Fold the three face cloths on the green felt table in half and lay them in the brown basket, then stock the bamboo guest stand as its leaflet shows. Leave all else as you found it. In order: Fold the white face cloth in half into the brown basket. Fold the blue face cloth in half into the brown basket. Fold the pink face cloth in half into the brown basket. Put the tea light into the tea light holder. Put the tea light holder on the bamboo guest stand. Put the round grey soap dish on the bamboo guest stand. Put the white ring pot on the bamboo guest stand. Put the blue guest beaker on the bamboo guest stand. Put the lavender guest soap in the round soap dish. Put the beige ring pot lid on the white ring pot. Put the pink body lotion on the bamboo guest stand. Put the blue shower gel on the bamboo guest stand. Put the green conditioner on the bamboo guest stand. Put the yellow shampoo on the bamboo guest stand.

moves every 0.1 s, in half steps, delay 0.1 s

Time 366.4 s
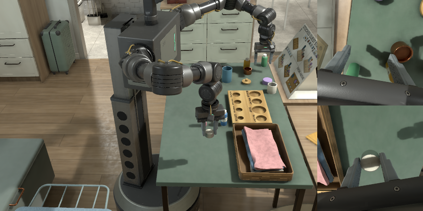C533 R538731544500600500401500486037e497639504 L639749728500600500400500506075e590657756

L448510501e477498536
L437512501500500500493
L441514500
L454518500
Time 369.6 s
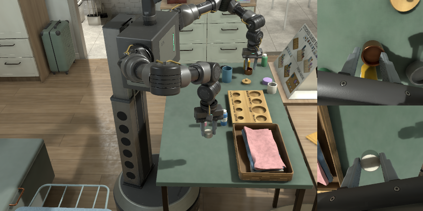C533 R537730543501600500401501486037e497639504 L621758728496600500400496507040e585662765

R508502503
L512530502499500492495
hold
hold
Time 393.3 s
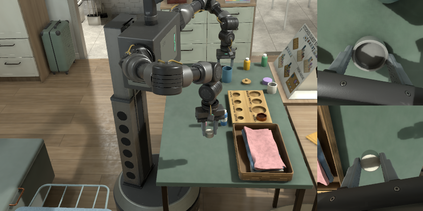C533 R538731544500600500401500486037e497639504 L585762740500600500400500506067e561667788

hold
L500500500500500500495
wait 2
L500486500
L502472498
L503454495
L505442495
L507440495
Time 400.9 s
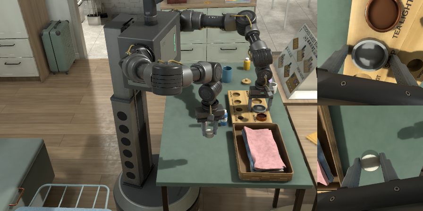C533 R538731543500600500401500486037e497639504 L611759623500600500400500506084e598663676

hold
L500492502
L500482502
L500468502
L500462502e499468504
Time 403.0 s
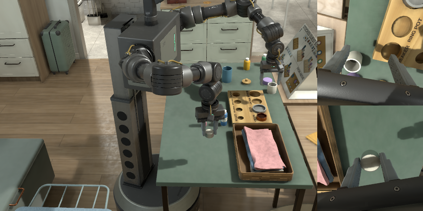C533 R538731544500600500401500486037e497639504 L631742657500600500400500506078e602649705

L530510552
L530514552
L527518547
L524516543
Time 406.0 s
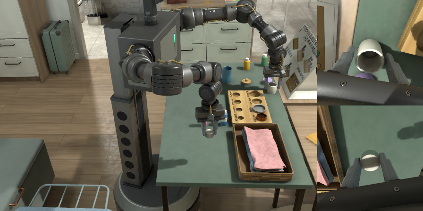C533 R538731544500600500401500486037e497639504 L640760673500600500400500506055e603661713

L500500500500500500495
hold
L500498502500500500495
hold
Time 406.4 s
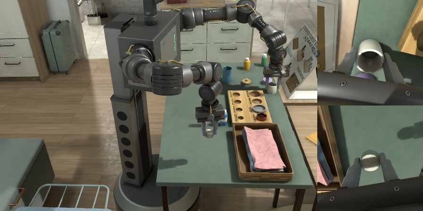C533 R538731544500600500401500486037e497639504 L640760673500600500400500506049e603661713

hold
hold
L500500500500500500495
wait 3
L498488498
L498474498
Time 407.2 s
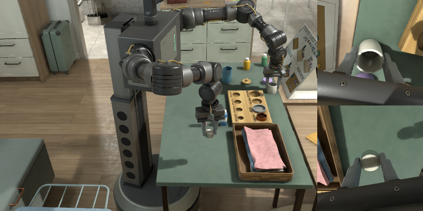C533 R538731544500600500401500486037e497639504 L640760673500600500400500506049e603661713

L498458498
L496450499
L494450497
L493458495e496468499
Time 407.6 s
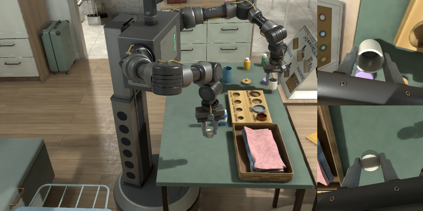C533 R538731544500600500401500486037e497639504 L640751673500600500400500506049e603656715

L488470488
L481478478
L469486468
L462488457
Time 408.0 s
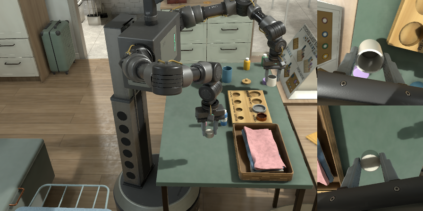C533 R538731544500600500401500486037e497639504 L637746670500600500400500506049e602651715

L452490448
L448490443
L447492441
L448494443e499494464
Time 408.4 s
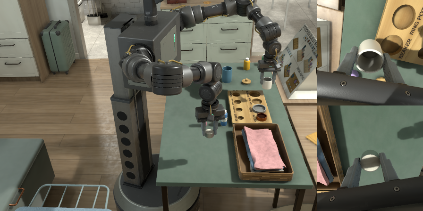C533 R538731544500600500401500486037e497639504 L627744659500600500400500506049e602650711

L454496448e497490466
L461496455
L466500460
L471504468
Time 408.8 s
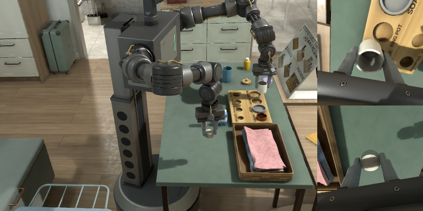C533 R538731543500600500401500486037e497639504 L618743649500600500400500506049e602649704

L474510471
L478512475
L483512480
L488508486
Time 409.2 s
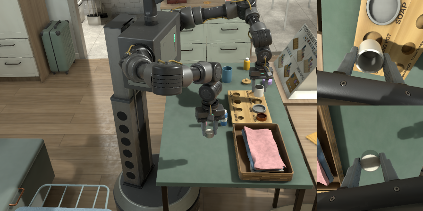C533 R538731544500600500401500486037e497639504 L613745643500600500400500506049e602651698

L493504493
hold
hold
L500506500
L500514500
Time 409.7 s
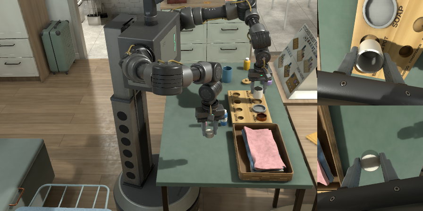C533 R538731544500600500401500486037e497639504 L612746642500600500400500506049e602652697

L500522500
L500524500
L500522500
L500518500
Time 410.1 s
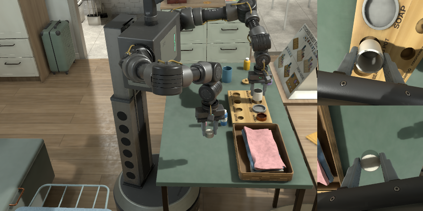C533 R538731543500600500401500486037e497639504 L612750642500600500400500506049e602654696

L500516500
L498514500
L498510500
L500506500
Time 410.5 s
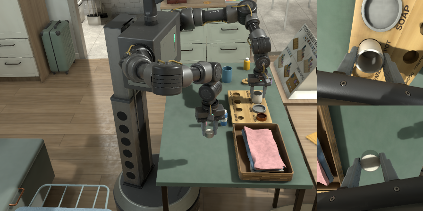C533 R538731544500600500401500486037e497639504 L612753642500600500400500506049e602657696

hold
hold
hold
L500502500
L500506500
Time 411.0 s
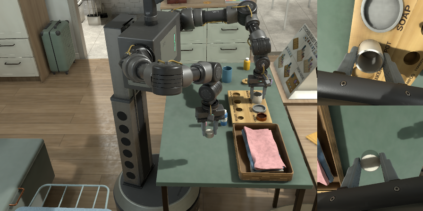C533 R538731544500600500401500486037e497639504 L612754642500600500400500506049e602658696

L500510500
L500510500
L500510502
L498508502
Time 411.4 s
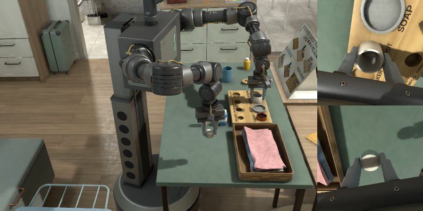C533 R538731544500600500401500486037e497639504 L612756642500600500400500506049e602659695

hold
hold
L498502500500500500521
L498500500
hold
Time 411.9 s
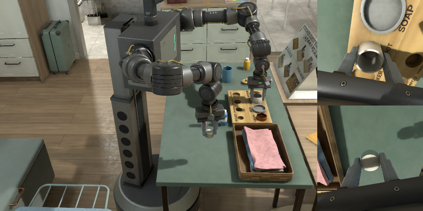C533 R538731543500600500401500486037e497639504 L612757642500600500400500506049e602659695

hold
hold
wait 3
L500492502
L500482502
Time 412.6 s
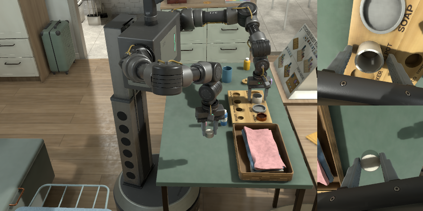C533 R538731544500600500401500486037e497639504 L612757642500600500400500506070e602659695

L500470502
L498462502e497468505
L498460502
L497462505
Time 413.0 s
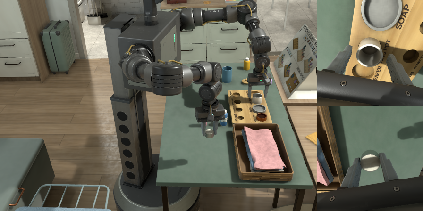C533 R538731544500600500401500486037e497639504 L612752642500600500400500506070e602656697

L493468511
L491474521500500500503
L485476536
L479478549500500500506
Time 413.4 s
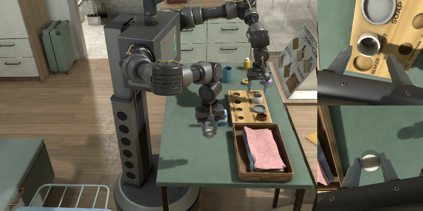C533 R538731543500600500401500486037e497639504 L611745644500600500400500506070e602651700

L472478562
L470478571500500502503
L465478582
L464480588500500500503e486480587
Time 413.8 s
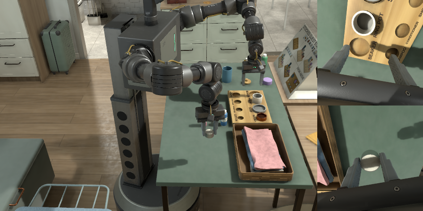C533 R538731543500600500401500486037e497639504 L606740656500600500400500506079e601647712

L462482590
L460484588
L462488586
L463490584502500502503
